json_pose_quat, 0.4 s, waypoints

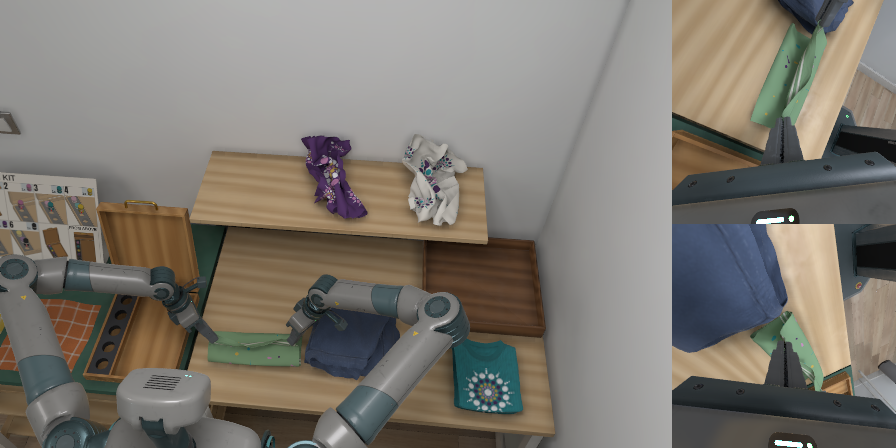R 527 -124 87, -4 38 -93, -81 53 26, 2. L 510 109 89, -4 -37 -93, -80 -54 25, 3. Base. Camera -332 -358 1637, 64 8 -76, 11 -99 -1
{"right": {"position": [0.527, -0.124, 0.087], "rotation": [0.068, -0.447, 0.873, 0.181], "gripper": 0.002}, "left": {"position": [0.510, 0.109, 0.089], "rotation": [0.180, 0.875, -0.445, 0.068], "gripper": 0.003}, "base": [0.000, 0.000, 0.000]}

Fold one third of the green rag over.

{"right": {"position": [0.554, -0.123, 0.066], "rotation": [0.057, -0.311, 0.923, 0.220], "gripper": 0.004}, "left": {"position": [0.536, 0.111, 0.068], "rotation": [0.218, 0.923, -0.311, 0.058], "gripper": 0.006}}
